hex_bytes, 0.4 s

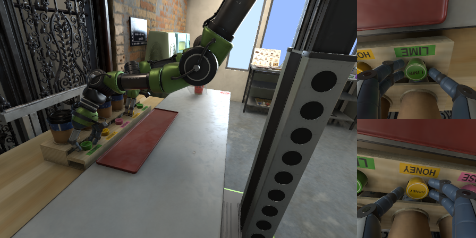R -226 400 892, -17 98 -1, -1 -1 -100, 44, tips 0 -31 145, 12 30 146, -12 30 147. L -315 400 572, -16 98 8, -43 0 -90, 44, tips 0 31 145, 12 -30 147, -12 -30 147. Base. Camera 438, 3 43 90, 100 -7 0

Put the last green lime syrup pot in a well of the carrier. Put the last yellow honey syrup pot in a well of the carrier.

7FD7F97A3800800800A058008008008008008008008008008038077BF8008008009FF800800800800800800800800800800800800
